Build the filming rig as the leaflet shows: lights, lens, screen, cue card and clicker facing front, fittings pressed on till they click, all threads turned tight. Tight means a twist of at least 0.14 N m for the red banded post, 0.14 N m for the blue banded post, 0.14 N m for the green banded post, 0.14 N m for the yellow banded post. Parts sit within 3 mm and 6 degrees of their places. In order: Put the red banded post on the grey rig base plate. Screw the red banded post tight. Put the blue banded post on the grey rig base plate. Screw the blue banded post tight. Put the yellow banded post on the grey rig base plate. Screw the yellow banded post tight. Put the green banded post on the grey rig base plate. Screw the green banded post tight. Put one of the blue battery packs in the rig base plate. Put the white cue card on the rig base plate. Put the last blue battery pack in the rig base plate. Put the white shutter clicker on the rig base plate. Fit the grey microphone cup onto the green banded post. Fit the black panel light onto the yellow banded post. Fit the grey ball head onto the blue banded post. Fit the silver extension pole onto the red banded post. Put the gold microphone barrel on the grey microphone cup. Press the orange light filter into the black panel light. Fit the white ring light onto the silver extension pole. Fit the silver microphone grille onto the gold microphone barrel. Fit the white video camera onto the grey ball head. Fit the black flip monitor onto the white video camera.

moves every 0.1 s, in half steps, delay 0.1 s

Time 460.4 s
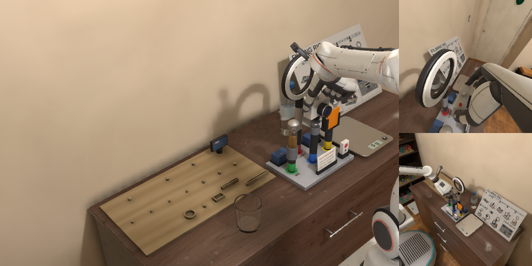C534 R580701589474591531577500564053t521516677i522618678m509564589r486561579l469560572e604620449

hold
R502506500t503550488i505448487
R502516500t503548489i505450488
R502522498t503546490i505452489
R500522498i505453490
R502528498498500498500t501545491i504454490
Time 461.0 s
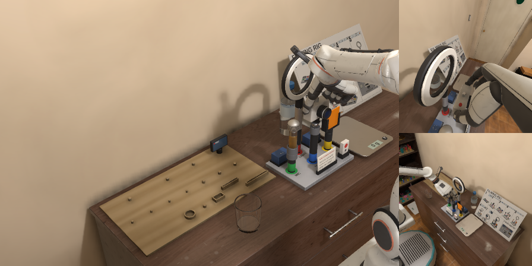C534 R580704589474591532577500564054t522516677i522618678m509564589r486561579l469560572e604620449

R500534498
R500536498t502544491i504455491
hold
hold
R500532500t500543492
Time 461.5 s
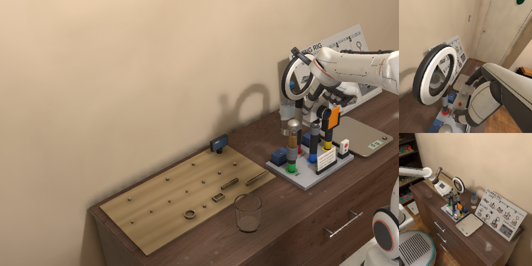C534 R580704589474591532577499564054t524516676i522618678m509564589r486561579l469560572e604619449

R500530500
R500522500
R500514500
R498506500
R498500500t500533495i502466495
R500498500t501511499i501488499
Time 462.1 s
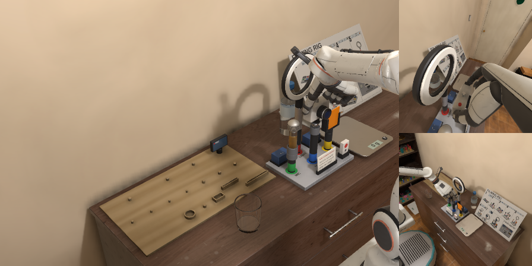C534 R580704589475592531577499564054t523516676i522618678m509564589r486561579l469560572e604620449

Rt501500500i501500500
Rt502499500i501501500
Rt501499500i500501500
Rt501499500i500502500
Rt500494500i500505500m500499503r500499502l500499502
Rt499490500i500509500m500499508l501496504
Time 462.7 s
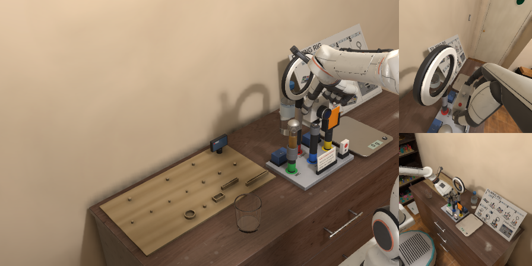C534 R580704589475592531577500564058t524513676i522621678m509564589r486561579l469560572e604620450

Rt498494500i500506500m500499508r500497509l500498506
Rt498499500i499501500m500500509r500498506l501498508
Ri499497500m500500508l501499506
Rm500499507r500498505l501499505
hold
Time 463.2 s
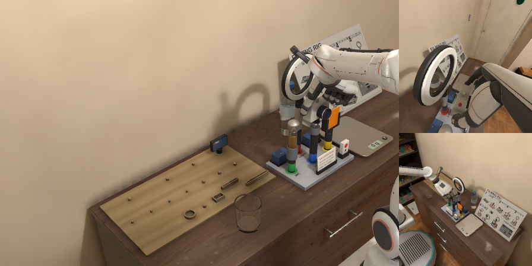C534 R580704589475592531577500564067t522506676i521627678m509563601r486558587l469556581e604620450

Rr500499504l501500502
Rm500500501r500500502l501500501
R500498500r500501502l501500501
R500486500
R500472498t499504500i500497500
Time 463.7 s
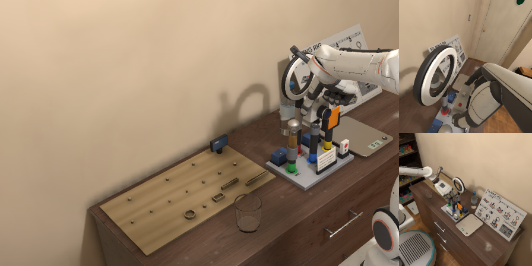C534 R580703589475592531577500564066t522506676i521626678m509562605r486557593l470556584e604620450

R500452498t499506500i500495500
R496442496i501495500
R475446488500502500500t500504500i500495500
R450458476500504500500t501516500i501484500m500500497r500501497l500500497
R425478464502506500500t500504500i500495500m499500500r499500500l500499500
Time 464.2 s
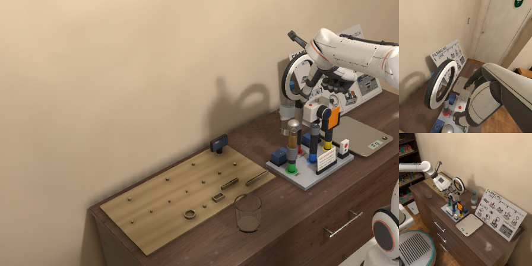C534 R577691588475592531578499563056t521513677i521619678m509562605r486557593l470556584e605620447

R408500457502508500500t500497500i500504500m500500501r500500501l500500501
R398522454502508500500m500500502r500500502
R400538458500508500500
R405552465500508502500
R408562477
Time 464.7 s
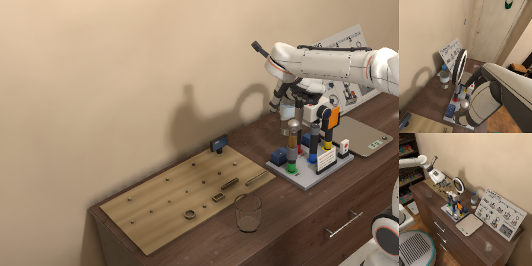C534 R552694577479591536583497556056t521513677i521619678m509562605r486557594l470556585e605620451

R410568499498502502500
R414566523
R419562545498498502500
R425558560498494504500
R429552570498492504500
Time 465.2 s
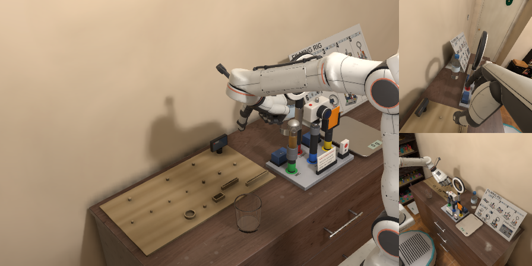C534 R529711582479591535584498555056t521513677i521619678m509562606r486557594l470556585e589621467

R432550574500492502500
R434548575500494502500
R436550575500494502500
R438556575500492502500
R441560569
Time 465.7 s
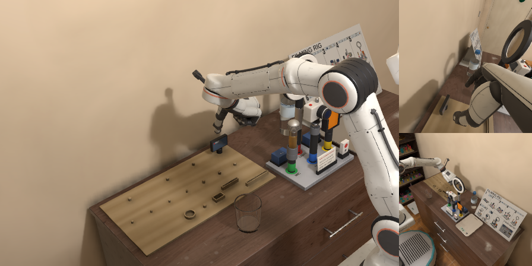C534 R510725602477592532580499559056t521513677i521619678m509562606r486557594l470556585e570632486

R454564554502494504500
R471562536
R487548519
R496532506
R502514502
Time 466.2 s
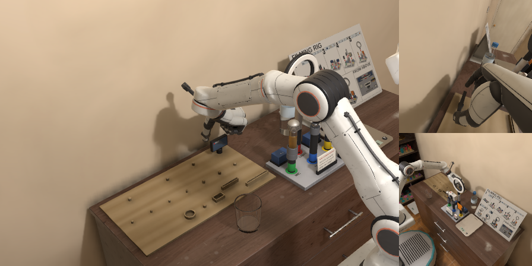C534 R501741613475592531578500562056t521513677i521619678m509562606r486557594l470556585e560644498

hold
hold
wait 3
R504498498
hold
hold
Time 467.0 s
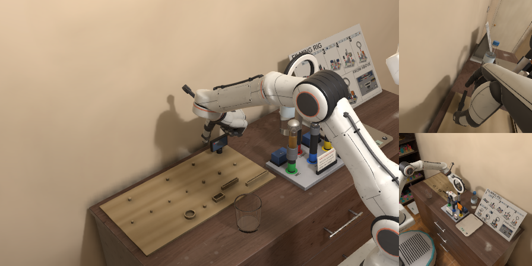C534 R501742613475591532578500562056t521513677i521619678m509562606r486557594l470556585e559644499

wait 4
R502504500
R504512500
R504524498
R502528498
R502524500
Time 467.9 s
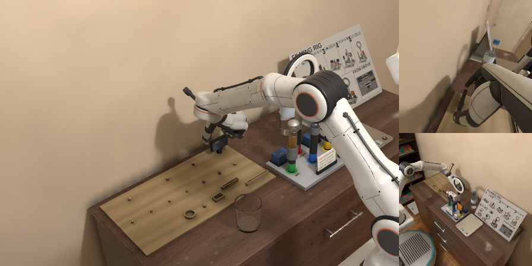C534 R501745613475591532578500562056t521513677i521619678m509562606r486557594l470556585e559645499

R502516500
R502508498500500498500
R502500498
R502496500500500500500
Rt500506500i500497500
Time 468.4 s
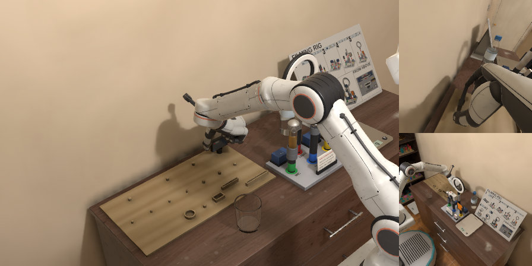C534 R501749613476592532578499562056t521513677i521619678m509562606r486557594l470556585e558646500

R502498500t500508500i500495500
Ri500495500
Rt500505500i500495500
Rt500503500i500495500
Rt500503500i500495500
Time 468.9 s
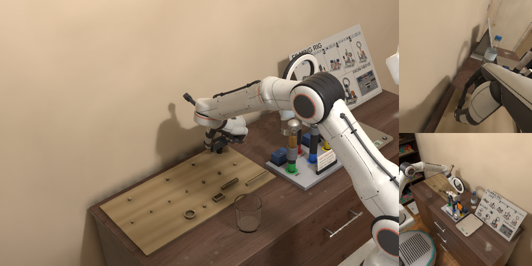C534 R501749613475592532578500562046t521521677i521614678m509562606r486557594l470556585e558646500

Rt501507499i501492499m500500499l500500499
Rt502528495i503473495m500500496r500500497l501500497
Rt504546488i505456488m500499495r500500496l501501496
Rt504551485i506451485m500500495r500500496l501501496
Rt505552484i506448484m500500495r500500496l501501496
Rm500500496r500500496l501501497
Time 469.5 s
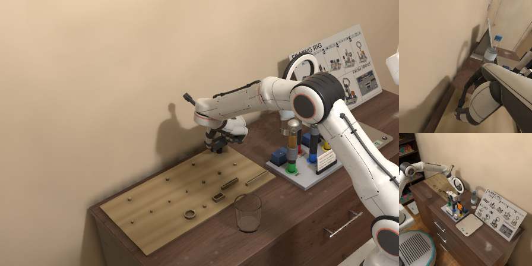C534 R501749613475592532578500562040t521524676i523610678m509561600r486557590l470556581e558646500

Rm500500496r500501496l500501497
Ri505447483m500500496r500501496l500501497
Rm500500496r499501496l500501497
R502496500m500500496r499501496l500501497
R502484498
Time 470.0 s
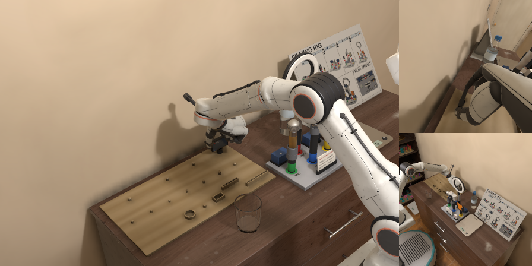C534 R501749613475592532578500562040t522525676i519610677m509562594r486558584l470558576e558646500

R502470498t504551484i509448484m500501497r500502497l500501497
R507448491
R517434483m500502498r500502498
R531422463500502500500
R546422446500504500500
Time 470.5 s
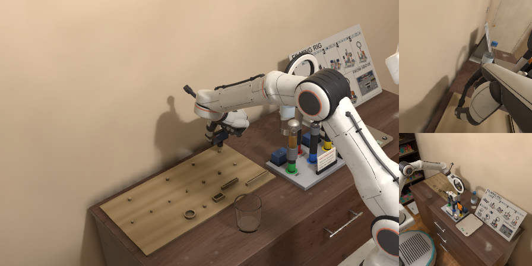C534 R503739611475591532578500562041t522525676i522611678m509563589r486560579l469560572e561642497

R555426437500504500500
R559428435500504498500
R561432431500504498500
R563436429500506498500
R565438431
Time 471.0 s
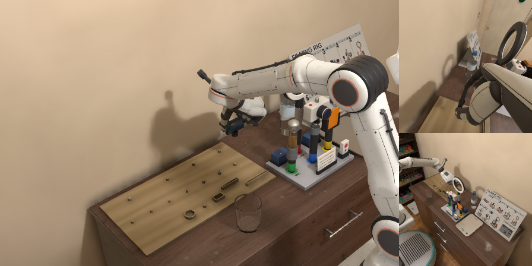C534 R516719595476591534580499560041t521525676i522611678m509564589r486561579l469560572e576627480

R567438432498504498500
R571438438498504498500
R578438446498504498500
R585436463
R589438483
